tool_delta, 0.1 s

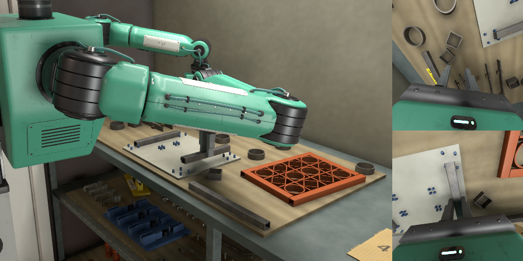R 35 500 1253, -1 100 0, 63 0 -78, 19. L 17 462 1611, 0 100 0, -99 0 -14, 36. Base. Camera 1422, 0 33 94, 100 -1 0

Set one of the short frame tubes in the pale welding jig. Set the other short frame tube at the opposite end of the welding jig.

R500500500500500500481 L477472501501501480500 B500500500
